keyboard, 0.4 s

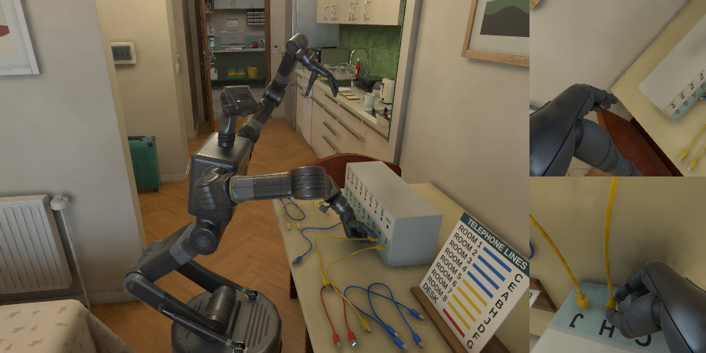R 368 710 1064, 82 11 -56, -11 99 3, 0, tips 17 37 123, 17 57 126, 6 45 63, -10 43 56, -22 42 51. L 231 290 1513, 0 100 0, -99 0 15, 96, tips 15 12 123, 21 -106 124, 4 -106 125, -13 -107 122, -28 -104 102. Base. Camera 1557, -1 40 92, 100 2 0

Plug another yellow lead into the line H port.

R> a1 f1 thumb -1 -1 1
